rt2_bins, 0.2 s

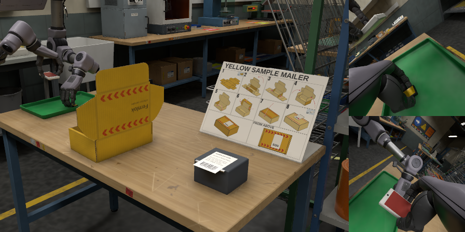R 326 -40 982, 0 3 -100, 11 99 3, 45, tips 15 13 124, 23 73 126, 5 73 126, -13 72 122, -32 67 109. L 314 48 819, 0 -2 -100, -21 98 -2, 23, tips 16 -24 124, 22 -61 126, 5 -62 125, -12 -61 122, -31 -62 109. Base. Camera 1781 -864 1342, -62 71 -33, 75 66 0

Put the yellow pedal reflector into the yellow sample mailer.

0 128 128 128 128 128 128 176 128 128 128 128 128 128 128 128 128 128 128 128 128 128 128 128 128 128 128 128 128 202 127 131 128 128 126 128 128 130 128 128 129 128 128 130 128 128 128 128
